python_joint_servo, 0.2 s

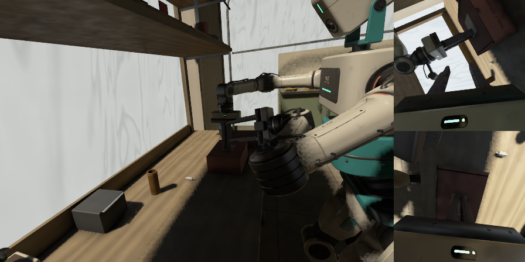R joints 89 28 -89 88 88 -90 -28, 506 -118 102, 2 0 -100, 100 -4 2, 8. L joints 67 30 -95 139 -11 -87 -22, 457 -11 208, 89 -38 -24, -10 35 -93, 60. Torso joints 342. Base. Camera 322 735 438, 35 -90 -28, -94 -33 -10
right.servo_j([1.546, 0.483, -1.553, 1.532, 1.531, -1.568, -0.482])
right.gripper.move(0.008)
left.servo_j([1.175, 0.519, -1.656, 2.419, -0.189, -1.512, -0.377])
left.gripper.move(0.060)
torso.move(0.342)
base.move(0.000, 0.000, 0.000)

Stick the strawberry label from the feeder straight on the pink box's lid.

right.servo_j([1.529, 0.472, -1.560, 1.523, 1.517, -1.552, -0.478])
right.gripper.move(0.009)
left.servo_j([1.175, 0.519, -1.656, 2.418, -0.190, -1.511, -0.376])
